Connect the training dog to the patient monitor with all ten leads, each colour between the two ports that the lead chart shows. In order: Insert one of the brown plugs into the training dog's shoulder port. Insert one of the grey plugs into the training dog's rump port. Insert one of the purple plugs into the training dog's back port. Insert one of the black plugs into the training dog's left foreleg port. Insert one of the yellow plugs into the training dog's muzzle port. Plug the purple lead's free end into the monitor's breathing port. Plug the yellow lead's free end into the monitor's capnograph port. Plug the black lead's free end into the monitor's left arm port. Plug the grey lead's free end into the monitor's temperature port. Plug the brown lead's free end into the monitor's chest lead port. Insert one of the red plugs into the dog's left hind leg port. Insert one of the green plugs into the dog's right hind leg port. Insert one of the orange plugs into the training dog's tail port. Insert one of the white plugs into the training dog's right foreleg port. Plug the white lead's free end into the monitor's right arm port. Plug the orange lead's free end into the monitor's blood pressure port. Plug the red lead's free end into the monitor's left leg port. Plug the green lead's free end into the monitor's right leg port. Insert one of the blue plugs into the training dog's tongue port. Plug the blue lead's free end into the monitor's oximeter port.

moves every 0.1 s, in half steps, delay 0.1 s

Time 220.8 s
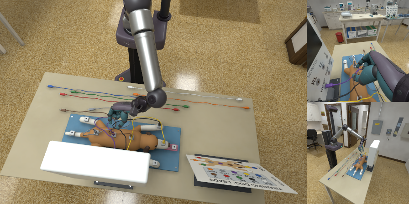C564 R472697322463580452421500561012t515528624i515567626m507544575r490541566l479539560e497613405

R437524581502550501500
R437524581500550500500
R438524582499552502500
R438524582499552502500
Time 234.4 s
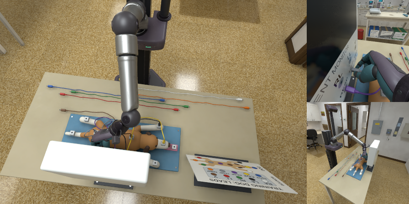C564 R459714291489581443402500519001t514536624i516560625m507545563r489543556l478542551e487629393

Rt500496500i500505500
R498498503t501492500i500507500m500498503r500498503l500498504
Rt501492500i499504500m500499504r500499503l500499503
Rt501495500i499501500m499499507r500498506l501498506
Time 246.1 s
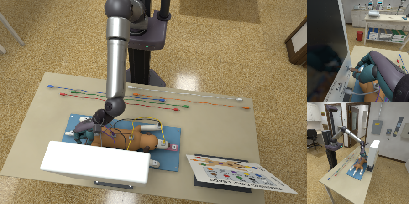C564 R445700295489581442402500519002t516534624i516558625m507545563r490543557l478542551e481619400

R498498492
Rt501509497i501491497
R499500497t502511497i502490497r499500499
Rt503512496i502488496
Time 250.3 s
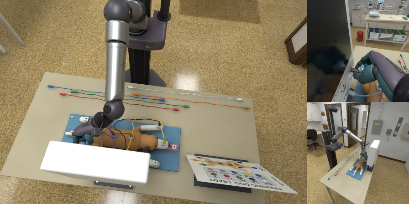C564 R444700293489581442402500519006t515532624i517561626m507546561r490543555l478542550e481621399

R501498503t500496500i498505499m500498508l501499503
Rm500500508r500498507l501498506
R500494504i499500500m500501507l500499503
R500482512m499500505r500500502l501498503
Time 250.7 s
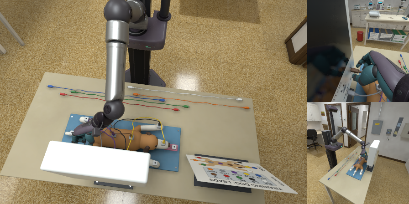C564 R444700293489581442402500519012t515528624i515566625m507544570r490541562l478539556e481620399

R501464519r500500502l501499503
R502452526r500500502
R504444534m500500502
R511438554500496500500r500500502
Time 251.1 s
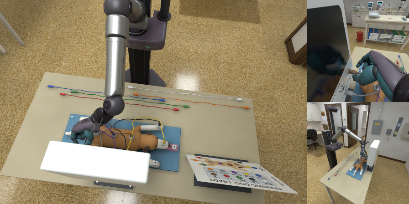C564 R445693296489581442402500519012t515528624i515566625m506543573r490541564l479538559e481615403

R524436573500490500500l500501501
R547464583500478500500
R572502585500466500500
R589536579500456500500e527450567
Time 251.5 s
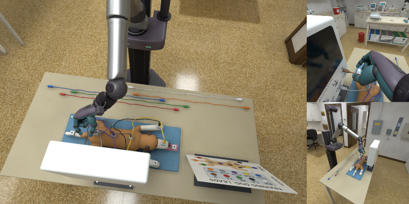C564 R452687308495580441400500509012t515528624i515566625m506543574r490541566l479539560e482604416

R594548573501452498500r500499500e528460557
R595546571499450497500
R596538569499450497500
R596530569499448497500
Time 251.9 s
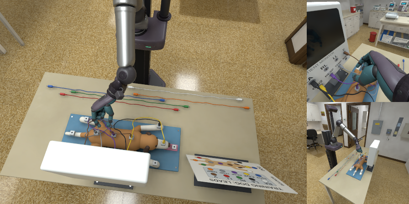C564 R468694320511580441402500481012t515528624i515566625m506543574r490540566l479539560e487598425

R596526569501450498500
R598522570501450498500
R597520568501450498500
R597520568499448497500
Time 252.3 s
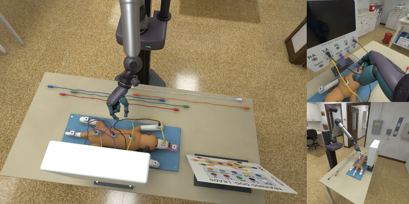C564 R485698331528580447411500454012t515528624i515566625m506543574r490540566l479539560e489594433

R596520567498448499500
R596520567498448499500
R598520566500450500500
R598520566501450498500
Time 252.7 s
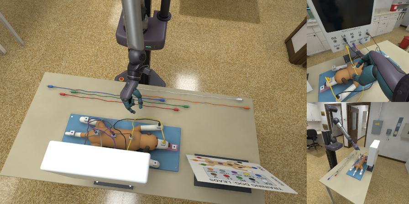C564 R502702342542580457428500430012t515528624i515566625m506543574r490540566l479539560e486592437

R598520566499448497500
R598524566499448497500
R598534563499450497500
R591558559498454499500
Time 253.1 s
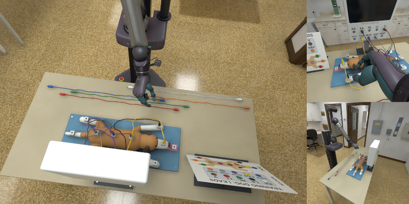C564 R521707354554580472454500411012t515528624i515566625m506543574r490540566l479539560e480593436

R583584553498458499500e448560400
R574604548499460497500e449582373
R569614545499464497500e457600364
R567618544499466497500
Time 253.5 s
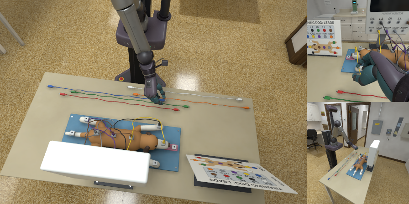C564 R532722361559579484473500404012t515528624i515566625m506543574r490540566l479539560e473604418

R565622543498468499500
R559626535498474499500
R552626526500480500500
R539616517500488500500
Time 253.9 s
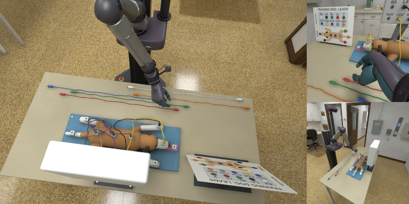C564 R543742367561579493489500401012t515528624i515566625m506543574r490540566l479539560e472626397

R528596511
R515564506
hold
hold
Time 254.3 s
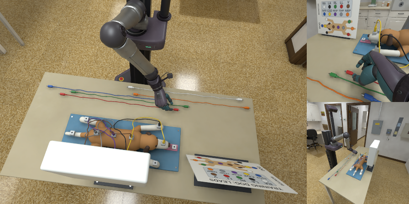C564 R547755368561579495491500400012t515528624i515566625m506543574r490540566l479539560e475639389

hold
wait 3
R498498499
R497498498
hold
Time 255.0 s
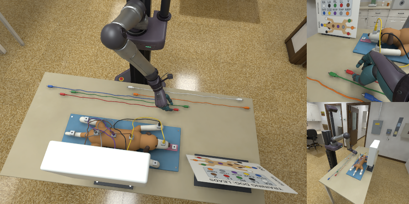C564 R546756368561579495491500400012t515528624i515566625m506543574r490540566l479539560e475640389

hold
hold
R510514503500504500500
R520528504500506500500
R526534503500506500500
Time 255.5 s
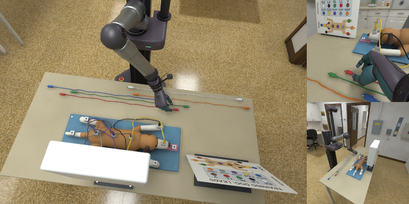C564 R548757368561579494489500401012t515528624i515566625m506543574r490540566l479539560e476642388

R524532502
R521528500
R520524502
R513516501
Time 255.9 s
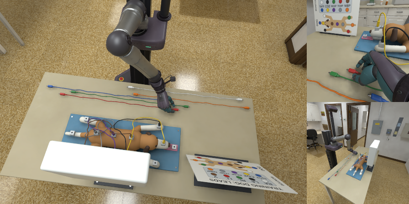C564 R551762368561579493488500401012t515528624i515566625m506543574r490540566l479539560e481648385

hold
hold
R501502503t500502500i500497500
Rt500506499i501493499m500500498r500501498l500500498
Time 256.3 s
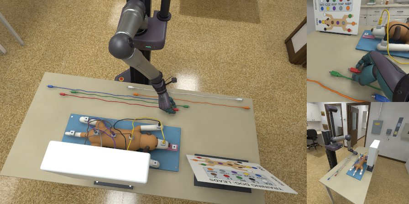C564 R552763368561579493488500401011t515528624i515566625m506543574r490540566l479539560e482648384

Rt501511497i502489497m500500497r500500497l501500497
Rt501514496i502486495m500500497
Rt500513496i501488496m500500497r500500497l501501497
Rt499506499i500495499m500500497r500500497
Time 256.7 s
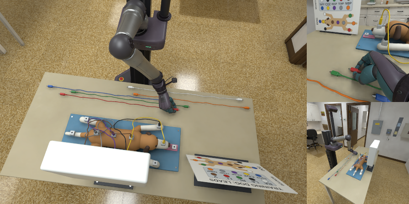C564 R553764368561579493488500401001t517535623i516558623m506544571r490540563l479540556e482649384

Rt499501500i500499500m500500497l500500498
Rt499502500i500498500m500500497r500500497l500500498
Rt500504499i501496499m500500497l500500498
Rt500506498i501494498m500500497r500501497l500501498
Rt500508497i502492497m500500497l500501498
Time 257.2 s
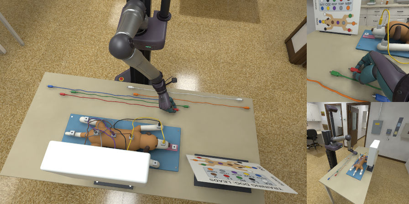C564 R553764368561579493488500401002t516534623i516559624m506544567r490540559l479540553e482649384

R499494502t499503499i500497499m500500497r500501498l500501498
R499482502t499502500i500499500m500501498r500501499
R497462501r500502499
R496442503t500504499i500496499
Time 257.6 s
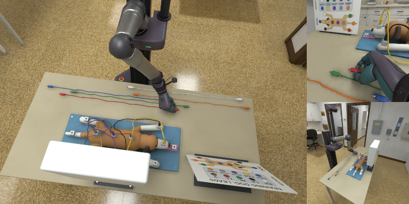C564 R553762368561579493488500401003t515534623i516559624m506544563r490541557l478541551e482646385

R480426498497498505500t500505499i500495499
R451420493495494518500
R420426488491490529500
R397444484489486537500t501505499i501494498
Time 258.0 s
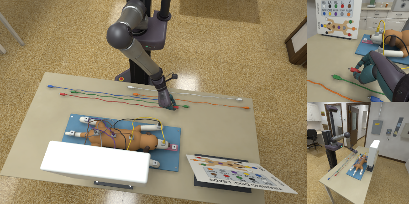C564 R548751367557582492490498401002t515535623i516559625m506545563r490543556l478541551e480630393

R383460483486484542500
R378470481486484545500
R375474481485484547500
R375476481485484547500
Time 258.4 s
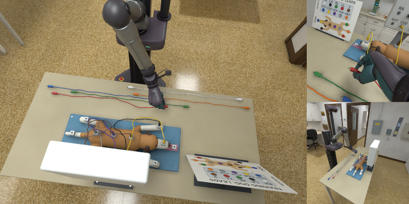C564 R526744363534594489502488401002t516535624i516559625m506545563r490543556l478541551e479617402

R375476481485484547500
R375476481485484547500
R377476482486484545500
R377478482486484545500
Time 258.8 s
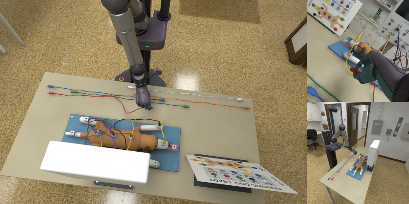C564 R505741359509598483515482403002t516535624i516559625m506545563r490543556l478541551e478610409

R377478482485484547500
R375478481485484547500
R375478481484484546500
R377480482484484546500
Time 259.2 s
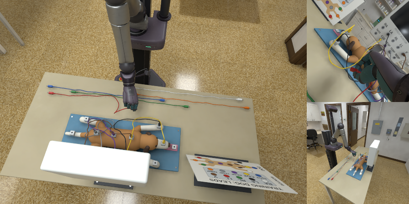C564 R486738356488596476528480406002t516535624i516559625m506545563r490543556l478541551e477607413

R377480482485484547500t501507498
R376480484485484547500t501506499
R376482484485484547500
R374482483485484547500
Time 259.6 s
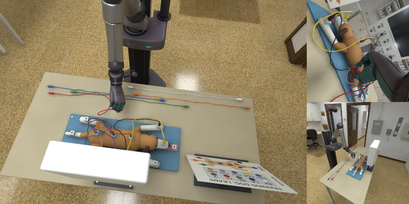C564 R465734352466588466542481411002t516535624i516559625m506545563r490543556l478541551e475608413

R374482483485484547500
R374482483485484547500
R376490484486484545500
R381506484486484542500e453548469
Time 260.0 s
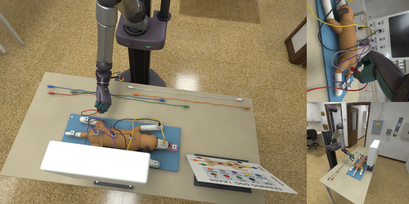C564 R443731349449573455554487417002t516535624i516559625m506545563r490543556l478541551e470611411

R402530487488488534500e452562459
R435556494492492523500t500507497i501493498e455572452
R469558499495496513500t500506498i501494499
R490540501
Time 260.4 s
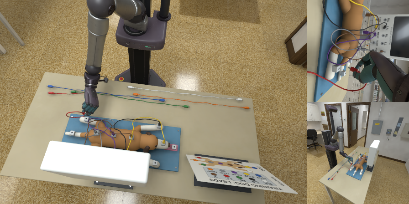C564 R428736346440560447561493421002t516535624i516559625m506545563r490543556l478541551e463621404

hold
hold
hold
hold
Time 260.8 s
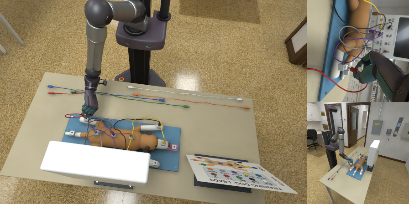C564 R427739346439558447562493422002t516535624i516559625m506545563r490543556l478541551e462624402

hold
hold
R501500503
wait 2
R502508505
R502516508
R502518505
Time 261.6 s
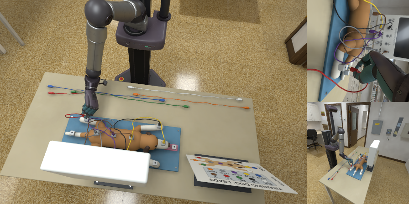C564 R428741347439559447562493422002t516535624i516559625m506545563r490543556l478541551e462625401

R501516503
R501514503
R501512503
R501510503t502507498i501492497
